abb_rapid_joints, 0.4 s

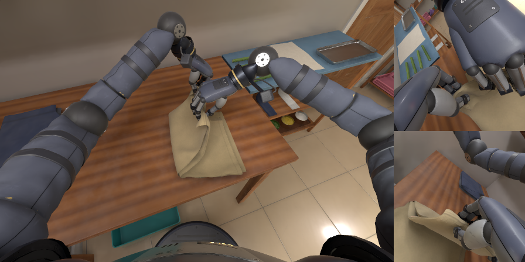R joints 65 37 -67 97 110 -65 -52, 477 -30 151, -4 24 -97, -17 96 24, 4, tips 16 45 121, 21 64 125, 4 63 125, -12 59 122, -28 60 110. L joints 66 8 -50 71 65 -90 -27, 589 -6 152, -5 20 -98, -24 95 21, 0, tips 25 -44 122, 22 -61 127, 4 -54 124, -13 -50 122, -28 -52 109. Torso joints 657. Base. Camera 122 -1 577, 57 -1 -82, -1 -100 0
T_ROB_R: MoveAbsJ [65.3,37.3,-66.5,96.9,109.5,-64.9,-51.8], vmax, fine, tool0;
T_ROB_R: g_MoveTo 3.6;
T_ROB_R: Set_thumb [16.0,45.0,120.6];
T_ROB_R: Set_index [20.9,63.9,125.5];
T_ROB_R: Set_middle [3.7,63.5,125.2];
T_ROB_R: Set_ring [-12.2,58.9,122.0];
T_ROB_R: Set_little [-28.0,59.8,109.6];
T_ROB_L: MoveAbsJ [66.1,8.3,-49.8,71.4,64.6,-90.5,-26.6], vmax, fine, tool0;
T_ROB_L: g_MoveTo 0.0;
T_ROB_L: Set_thumb [25.2,-44.0,122.2];
T_ROB_L: Set_index [21.7,-61.0,127.1];
T_ROB_L: Set_middle [4.0,-53.8,124.4];
T_ROB_L: Set_ring [-12.9,-50.2,121.9];
T_ROB_L: Set_little [-27.6,-51.6,109.2];
Set_torso [656.8];
Set_base [0.0,0.0,0.0];

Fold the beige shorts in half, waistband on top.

T_ROB_R: MoveAbsJ [61.5,40.9,-65.7,94.0,113.6,-65.2,-60.8], vmax, fine, tool0;
T_ROB_R: g_MoveTo 0.0;
T_ROB_R: Set_thumb [19.8,68.3,108.0];
T_ROB_R: Set_index [20.0,42.7,117.3];
T_ROB_R: Set_middle [4.3,53.6,121.0];
T_ROB_R: Set_ring [-12.0,57.2,121.3];
T_ROB_R: Set_little [-27.9,60.2,109.5];
T_ROB_L: MoveAbsJ [66.9,2.3,-52.6,62.8,62.0,-87.5,-27.9], vmax, fine, tool0;
T_ROB_L: Set_thumb [20.6,-73.4,105.9];
T_ROB_L: Set_index [19.3,-34.1,115.8];
T_ROB_L: Set_middle [4.3,-46.6,120.7];
T_ROB_L: Set_ring [-12.9,-49.2,121.9];
T_ROB_L: Set_little [-27.5,-51.4,109.2];
